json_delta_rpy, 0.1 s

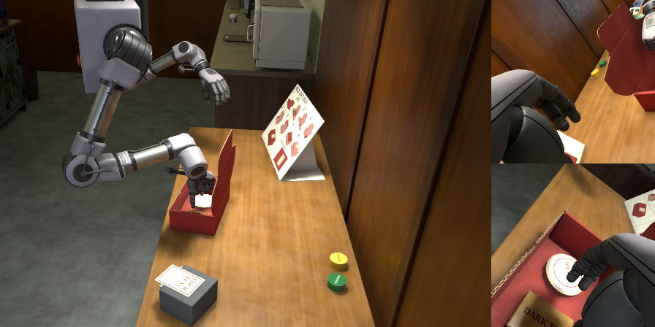R 230 -210 874, -2 0 -100, 48 88 -1, 65, tips 15 6 124, 24 87 126, 5 87 126, -11 40 66, -27 38 59. L 401 193 1050, 12 -32 -94, -32 88 -34, 52, tips 15 -13 124, 24 -81 125, 5 -80 126, -14 -81 121, -35 -81 109. Base. Camera -89 -1523 1763, 31 82 -49, 95 -32 5

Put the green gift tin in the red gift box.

{"right": {"position": {"x": -12.7, "y": -6.2, "z": 10.2}, "rotation": {"roll": -0.6, "pitch": 3.6, "yaw": 1.6}, "grip": 0.69}}
